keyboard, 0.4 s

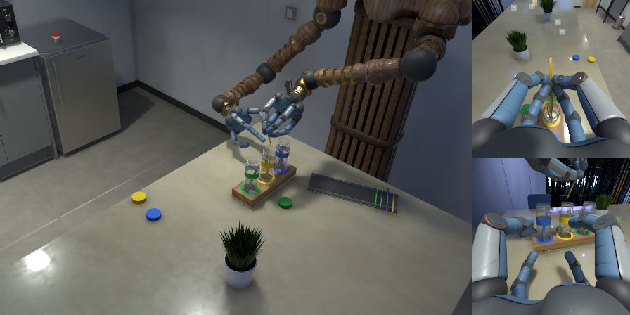R 135 994 1567, 53 0 -85, -60 70 -38, 97, tips 0 -58 179, 59 0 179, 0 58 179, -59 -1 179. L 165 848 1360, -58 41 -70, -73 -64 23, 8, tips 0 14 178, 15 -1 179, 1 -14 178, -14 0 178. Base. Camera 1123, 3 58 81, 100 -6 0

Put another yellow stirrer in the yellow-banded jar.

L> a4 f13 s3 e1 x8 middle -1 1 -1
